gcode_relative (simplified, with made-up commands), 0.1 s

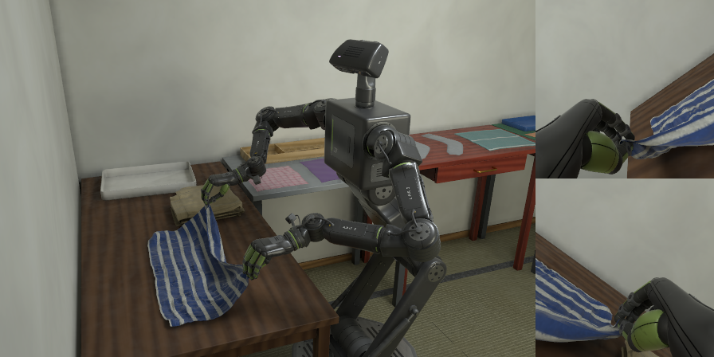R 514 -242 132, 54 0 -84, 84 0 54, 0, tips 15 49 120, 22 54 125, 4 54 125, -12 50 122, -28 51 110. L 513 265 131, 53 1 -85, -85 -3 -53, 0, tips 17 -47 121, 22 -58 126, 4 -51 124, -13 -50 122, -28 -52 109. Base. Camera 864 1432 899, -31 -88 -37, -94 33 -1

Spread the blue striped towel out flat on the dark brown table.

T1 G91 G1 X-9.3 Y0.3 Z-7.7 A0.0 B-0.3 C0.0 S0.0
T2 G91 G1 X-9.2 Y0.3 Z-7.5 A0.2 B-0.3 C0.0 S0.0
